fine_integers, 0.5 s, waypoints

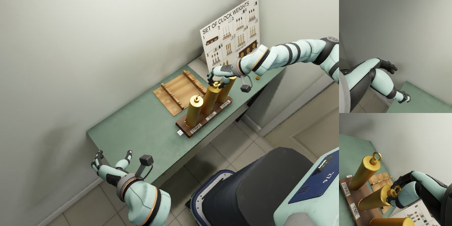R 479 -98 244, -1 -1 -100, 94 34 -1, 20, tips 13 24 104, 19 56 105, 4 56 105. L 468 349 322, 63 -44 -64, -58 -82 0, 66, tips 13 0 105, 20 -79 106, 5 -79 105. Base. Camera 265 337 866, 34 -31 -89, -65 -76 2
47904,-9774,24357,-18053,-25691,132,1964,1308,2367,10419,1903,5556,10503,407,5627,10519,46825,34927,32223,25120,-8010,11781,6640,1252,3,10487,1993,-7890,10566,528,-7904,10525,0,0,0

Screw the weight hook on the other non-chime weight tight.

47941,-9774,24327,-2890,-31284,45,2757,1225,1884,10418,2037,5944,10503,508,5951,10517,46837,35011,32184,25122,-7998,11782,6619,1236,-10,10489,1994,-7872,10568,525,-7889,10525,-3,-3,-2
